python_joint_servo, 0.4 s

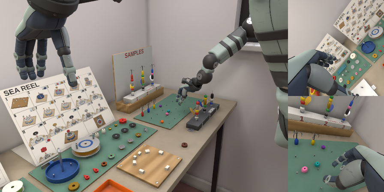R joints 123 32 32 106 39 27 26, 585 -245 856, 29 30 -91, 73 -68 0, 15, tips 13 20 105, 12 59 106, 5 37 61, -8 34 55. L joints 162 16 -65 68 -70 -44 5, 435 503 1198, -1 0 -100, -100 0 1, 81, tips 13 10 103, 18 -89 104, 3 -89 105, -11 -90 102. Torso joints 669. Base. Camera 107 697 1294, 56 -75 -36, -81 -59 -3
right.servo_j([2.139, 0.566, 0.560, 1.848, 0.672, 0.465, 0.462])
right.gripper.move(0.015)
right.move_thumb(0.013, 0.020, 0.105)
right.move_index(0.012, 0.059, 0.106)
right.move_middle(0.005, 0.037, 0.061)
right.move_ring(-0.008, 0.034, 0.055)
left.servo_j([2.822, 0.282, -1.134, 1.184, -1.218, -0.768, 0.095])
left.gripper.move(0.081)
left.move_thumb(0.013, 0.010, 0.103)
left.move_index(0.018, -0.089, 0.104)
left.move_middle(0.003, -0.089, 0.105)
left.move_ring(-0.011, -0.090, 0.102)
torso.move(0.669)
base.move(0.000, 0.000, 0.000)

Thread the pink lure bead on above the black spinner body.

right.servo_j([1.959, 0.416, 0.599, 1.639, 0.585, 0.448, 0.433])
right.gripper.move(0.016)
right.move_ring(-0.008, 0.033, 0.055)
left.servo_j([2.823, 0.281, -1.135, 1.185, -1.219, -0.768, 0.095])
